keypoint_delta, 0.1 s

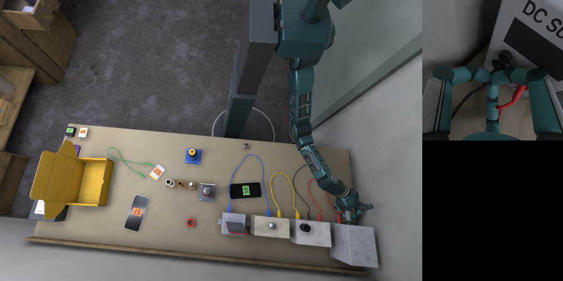R 655 1025 -60, 32 56 -77, -95 22 -23, 5, tips 0 -13 138, 5 3 135, -12 7 138. Base. Camera 1072, 1 95 30, 100 -1 0

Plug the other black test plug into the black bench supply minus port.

R500500498495501498505499500t500505497i500500500m505497496 B500500500
